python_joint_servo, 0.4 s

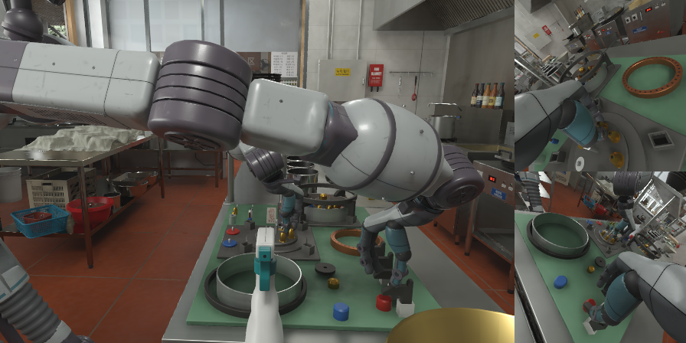R joints 109 25 -112 45 -39 76 76, 855 -187 97, 3 -3 -100, -37 93 -4, 45, tips 22 26 153, 30 91 155, 6 91 155. L joints 107 35 -109 103 49 -93 129, 722 168 62, 2 2 -100, -60 -80 -3, 1, tips 20 -43 152, 24 -73 154, 9 -56 78. Torso joints 483. Camera 530 -849 466, 8 97 -22, 100 -9 1
right.servo_j([1.911, 0.429, -1.963, 0.783, -0.673, 1.328, 1.324])
right.gripper.move(0.045)
right.move_thumb(0.022, 0.026, 0.153)
right.move_index(0.030, 0.091, 0.155)
right.move_middle(0.006, 0.091, 0.155)
left.servo_j([1.873, 0.611, -1.910, 1.799, 0.855, -1.618, 2.248])
left.gripper.move(0.001)
left.move_thumb(0.020, -0.043, 0.152)
left.move_index(0.024, -0.073, 0.154)
left.move_middle(0.009, -0.056, 0.078)
torso.move(0.483)

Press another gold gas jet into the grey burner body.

right.servo_j([1.847, 0.384, -1.938, 0.654, -0.635, 1.397, 1.247])
right.gripper.move(0.050)
right.move_thumb(0.023, 0.020, 0.154)
left.servo_j([1.929, 0.642, -1.905, 1.839, 0.894, -1.638, 2.225])
left.gripper.move(0.004)
left.move_thumb(0.020, -0.040, 0.152)
left.move_index(0.023, -0.076, 0.154)
left.move_middle(0.009, -0.056, 0.079)
torso.move(0.480)
